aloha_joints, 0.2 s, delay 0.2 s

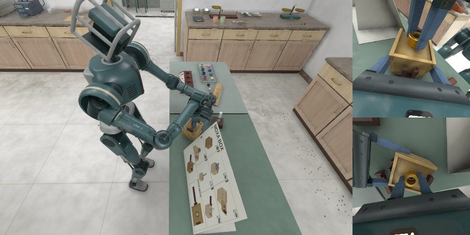R joints 62 9 -68 83 -120 102 56, 466 0 95, 0 0 -100, 16 -99 0, 33. L joints 44 12 -35 50 -83 95 -97, 481 35 52, -39 -83 -41, -91 42 1, 93. Torso joints 461. Base. Camera 456 -687 894, -10 67 -74, 98 17 2
[0.772, 0.217, -0.619, 0.871, -1.440, 1.663, -1.693, 0.84, 1.087, 0.163, -1.184, 1.455, -2.096, 1.782, 0.979, 0.30, 0.461, 0.000, 0.000, 0.000]

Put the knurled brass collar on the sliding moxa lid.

[0.774, 0.216, -0.621, 0.867, -1.442, 1.666, -1.696, 0.79, 1.063, 0.159, -1.154, 1.451, -2.119, 1.794, 1.867, 0.27, 0.461, 0.000, 0.000, 0.000]
